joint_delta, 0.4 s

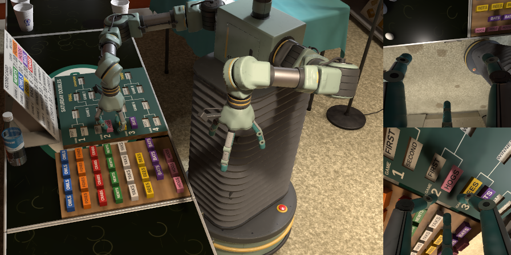R joints 79 39 -86 95 -132 108 46, 516 -206 764, -3 0 -100, -91 41 2, 45, tips 0 -30 147, 26 15 147, -26 15 146. L joints 131 50 -116 84 -108 123 -102, 496 365 1043, 0 0 -100, 0 -100 0, 142, tips 0 82 147, 71 -41 147, -71 -41 147. Torso joints 245. Base. Camera 1267 1038 1928, -52 -57 -63, -76 65 5

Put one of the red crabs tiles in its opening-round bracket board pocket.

R524352489219518470393499i500500500m500500500 L501501500502500501501500 B500500500
